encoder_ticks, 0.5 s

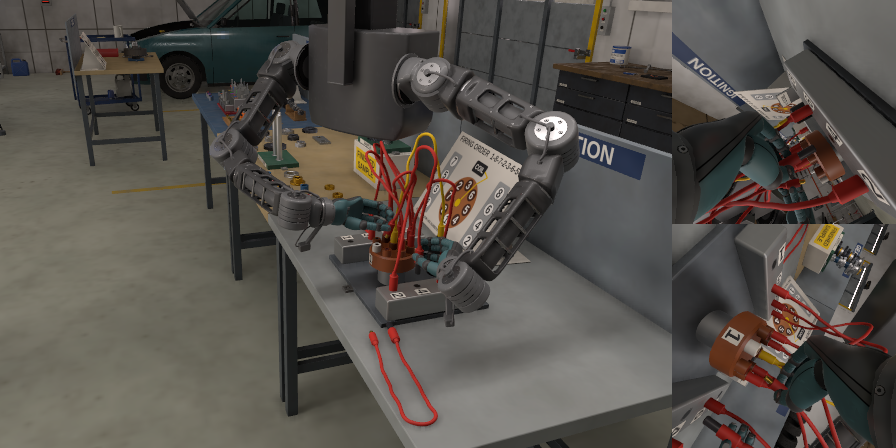R joints 49 0 -84 77 -48 73 2, 220 254 975, -38 91 -16, -92 -39 -3, 9, tips 16 37 124, 21 61 126, 4 61 125, -12 55 122. L joints 35 79 -74 87 -37 112 -42, 242 366 944, -12 -98 -13, 99 -12 0, 9, tips 16 -37 123, 22 -60 126, 4 -60 124, -12 -57 122. Torso joints 405. Base. Camera 1226 975 1500, -69 -61 -39, -66 75 2
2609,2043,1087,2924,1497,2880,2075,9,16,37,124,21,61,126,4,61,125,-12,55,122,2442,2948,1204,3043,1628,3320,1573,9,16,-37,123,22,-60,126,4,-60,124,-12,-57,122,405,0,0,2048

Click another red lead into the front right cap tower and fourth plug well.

2609,2042,1087,2923,1497,2880,2075,0,17,51,119,20,49,122,4,57,123,-12,55,121,2442,2948,1204,3043,1628,3320,1574,0,17,-55,115,20,-47,120,4,-56,123,-12,-55,122,405,0,0,2048
